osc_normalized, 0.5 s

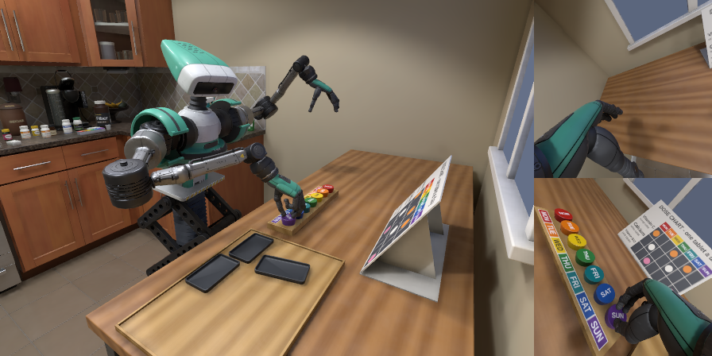R 487 -136 56, 1 0 -100, 93 38 1, 14, tips 15 32 124, 23 60 125, 6 62 125, -10 40 66, -21 39 60. L 427 421 309, 1 0 -100, -91 -42 -1, 96, tips 15 12 123, 21 -106 124, 4 -106 125, -13 -107 122, -28 -104 102. Base. Camera 776 -893 464, -41 85 -34, 90 43 0

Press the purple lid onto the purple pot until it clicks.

[0.002, -0.001, 0.119, 0.000, 0.000, 0.000, 0.48, 0.000, -0.016, 0.007, 0.001, 0.020, 0.002, -0.001, 0.009, 0.007, 0.000, 0.000, 0.000, 0.000, 0.000, 0.000, 0.000, 0.000, 0.000, 0.000, 0.000, 0.000, -1.00, 0.000, 0.000, 0.000, 0.000, 0.000, 0.000, 0.000, 0.000, 0.000, 0.000, 0.000, 0.000, 0.000, 0.000, 0.000, 0.000, 0.000, 0.000]
